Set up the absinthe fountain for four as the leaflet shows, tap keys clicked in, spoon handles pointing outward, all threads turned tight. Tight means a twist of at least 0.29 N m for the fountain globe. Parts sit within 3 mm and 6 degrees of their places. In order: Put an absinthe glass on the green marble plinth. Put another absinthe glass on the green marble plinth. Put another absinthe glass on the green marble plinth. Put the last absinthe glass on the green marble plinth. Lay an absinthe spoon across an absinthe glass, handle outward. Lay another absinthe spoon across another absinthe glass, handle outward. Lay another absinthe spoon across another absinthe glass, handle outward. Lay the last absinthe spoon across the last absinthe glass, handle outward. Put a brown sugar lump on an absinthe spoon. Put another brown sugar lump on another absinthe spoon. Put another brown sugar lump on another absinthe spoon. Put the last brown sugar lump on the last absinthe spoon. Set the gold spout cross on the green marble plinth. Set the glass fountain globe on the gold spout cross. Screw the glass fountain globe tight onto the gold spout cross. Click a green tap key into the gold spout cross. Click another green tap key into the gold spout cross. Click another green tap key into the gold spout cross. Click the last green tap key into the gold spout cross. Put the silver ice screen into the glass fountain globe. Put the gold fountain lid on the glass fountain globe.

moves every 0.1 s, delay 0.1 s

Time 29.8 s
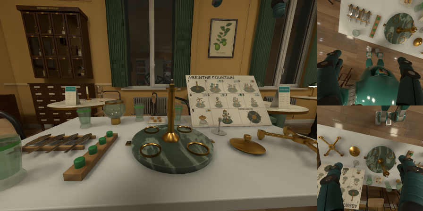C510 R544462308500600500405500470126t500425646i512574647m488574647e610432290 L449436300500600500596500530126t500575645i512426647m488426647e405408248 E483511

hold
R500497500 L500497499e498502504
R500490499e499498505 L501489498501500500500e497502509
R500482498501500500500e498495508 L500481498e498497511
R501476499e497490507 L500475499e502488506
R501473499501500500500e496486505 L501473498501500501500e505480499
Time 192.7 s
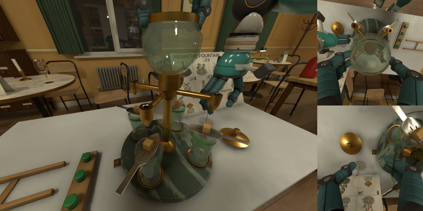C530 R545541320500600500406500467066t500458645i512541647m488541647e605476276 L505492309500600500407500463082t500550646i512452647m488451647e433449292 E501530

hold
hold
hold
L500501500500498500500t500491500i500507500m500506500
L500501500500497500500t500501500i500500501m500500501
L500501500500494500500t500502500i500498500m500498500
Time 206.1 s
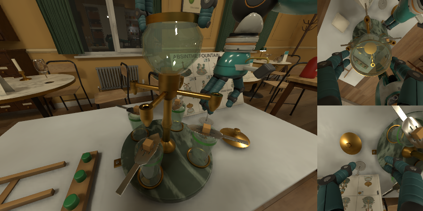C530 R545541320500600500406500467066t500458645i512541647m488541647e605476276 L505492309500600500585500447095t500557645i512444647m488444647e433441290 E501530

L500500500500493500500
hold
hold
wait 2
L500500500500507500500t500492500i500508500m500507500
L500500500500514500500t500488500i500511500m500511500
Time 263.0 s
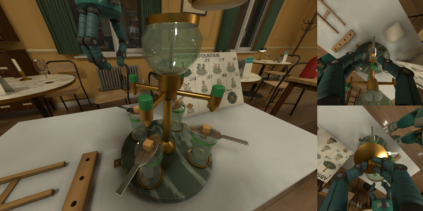C530 R517476307500600497457498410009t500487644i512513646m488512646e582432280 L470511321500600500545500589033t500526645i512475647m488475647e405452284 E501530

R471498503
R480504502
R490510502500500501500
R497509501
R500505500
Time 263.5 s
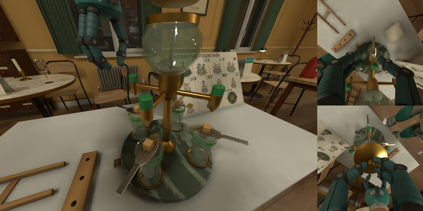C530 R505477308499600497457497410009t500487644i512513646m488512646e574433283 L470511321500600500545500589033t500526645i512475647m488475647e405452285 E501530

hold
R500500500
hold
hold
hold
R499508500500499500500
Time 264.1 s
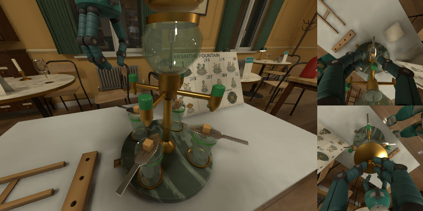C530 R505478308499600498457497410009t500487644i512513646m488512646e574433283 L470511321500600500545500589033t500526645i512475647m488475647e405452284 E501530

R499515501500498499500
R499515501
R499510501
R500505500
hold
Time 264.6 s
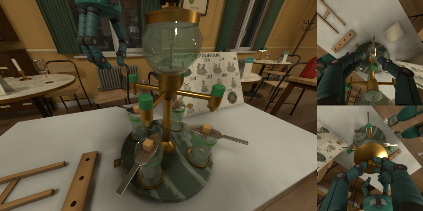C530 R505483309500600498458498409009t500487644i512513646m488512646e574436284 L470511321500600500545500589033t500526645i512475647m488475647e405452285 E501530

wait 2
Rt500512495i500489496m500491497
R501501500t500504499i500496499m500497499
Rt500499500i500501500m500501500
R500500500t500498500i500502500m500502500
R500495501t500497500i500503500m500503500
R501488501t500496500i500504500m500504500
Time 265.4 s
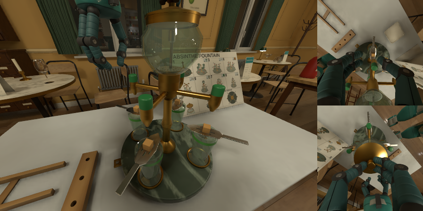C530 R505482309500600497458498409014t500484645i512516646m488514646e574436284 L470511321500600500545500589033t500526645i512475647m488475647e405452285 E501530

R506481505t500492500i500508500m500509500
R511478511i500506500e502489495
R515478517501500500500
R518478519
R516480517501500500500
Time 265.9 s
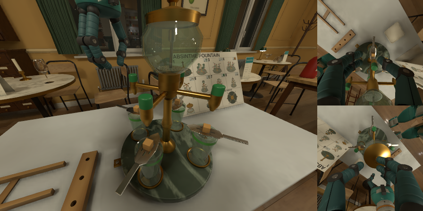C530 R511471315499600498458498409029t500476645i512523646m488523646e575431282 L470510321500600500545500589033t500526645i512475647m488475647e405452285 E501530

R513485514502500499500
R509490510
R505494506
hold
hold
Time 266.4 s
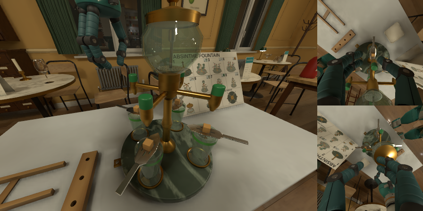C530 R515466320500600500458500409030t500476645i512523646m488523646e575429281 L470510321500600500545500589033t500526645i512475647m488475647e405452285 E501530

hold
hold
R500500500
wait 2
R507499501t500490500i500510500m500509500 L493497497t500508500i500492500m500492500
R515499502t500482500i500518500m500518500e511498496 L485493494t500517500i500483500m500483500
R523498502t500481500i500519500m500519500e518494491 L477490491t500517500i500483500m500483500
R528498503i500513500e520492489 L473488489
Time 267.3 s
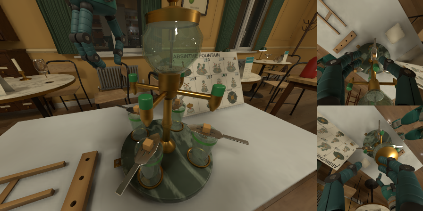C530 R519466321500600500458500409051t500465645i512533646m488533646e579428279 L466508319500600500545500589053t500536646i512466647m488466647e399450281 E501530

R527498503t500494500e518495491 L474488489
R522498503 L478490491
R515500503 L484494495
R509499502 L491496497
L496498498
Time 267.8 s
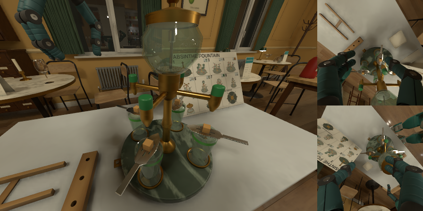C530 R531465322500600500458500409070t500456645i512542646m488543646e586428276 L454503315500600500545500589069t500544645i512458647m488458647e391448275 E501530

R501500500
hold
R500500500
hold
hold
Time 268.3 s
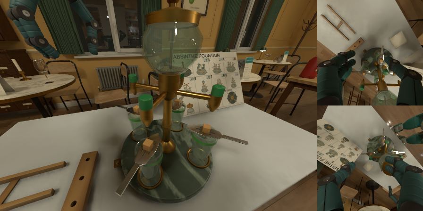C530 R532465322500600500458500409070t500456645i512542646m488543646e586428276 L454503314500600500545500589069t500544645i512458647m488458647e390448274 E501530

hold
hold
hold
hold
hold
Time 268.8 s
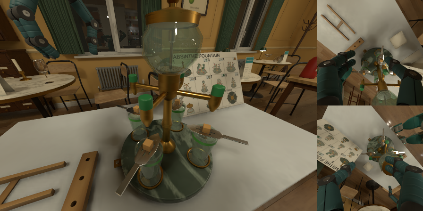C530 R532465322500600500458500409070t500456645i512542646m488543646e586428276 L454503314500600500545500589069t500544645i512458647m488458647e390448274 E501530

done
